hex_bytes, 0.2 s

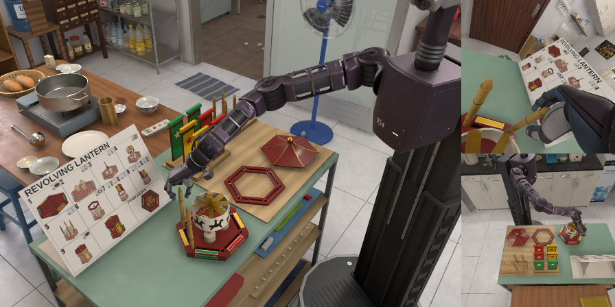R -159 888 917, -2 100 -2, -100 -2 -5, 25, tips 12 21 105, 21 58 105, 5 59 105, -8 34 52, -17 32 47. Base. Camera 1049, 0 62 78, 100 0 0

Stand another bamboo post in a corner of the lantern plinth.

8037FC69F800800800A228008008008008008008008008008017FF810800800800800800800
